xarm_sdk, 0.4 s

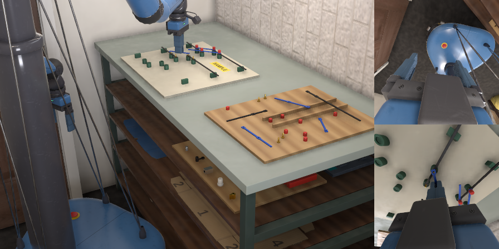R 601 -1 829, 0 0 -100, 97 24 0, 4. L 151 216 628, 0 0 -100, 0 -100 0, 94. Base. Camera -894 -1244 1508, 69 56 -46, 62 -79 -4
right.set_servo_cartesian([601.2, -1.2, 829.4, -179.7, 0.0, 104.0])
right.set_gripper_position(36)
left.set_servo_cartesian([150.5, 215.9, 628.4, 180.0, 0.0, 0.0])
left.set_gripper_position(850)
base.move(0.0, 0.0, 0.0)

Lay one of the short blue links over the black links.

right.set_servo_cartesian([601.6, -1.0, 823.6, -179.8, 0.0, 104.0])
right.set_gripper_position(0)
left.set_servo_cartesian([150.4, 215.7, 628.5, 180.0, 0.0, 0.0])
base.move(0.0, 0.1, 0.0)
